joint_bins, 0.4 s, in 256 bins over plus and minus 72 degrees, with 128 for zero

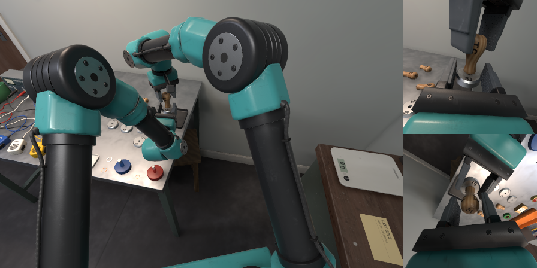R joints -29 48 78 -19 66 16, 675 17 234, 0 0 -100, -39 92 0, 45. L joints -21 52 121 2 -88 160, 667 19 180, 94 -28 20, -29 -96 0, 51. Camera 47 -13 699, 65 -11 -75, -17 -99 0

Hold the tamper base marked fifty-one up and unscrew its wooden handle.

128 128 128 128 128 209 121 128 128 128 128 128 128 107
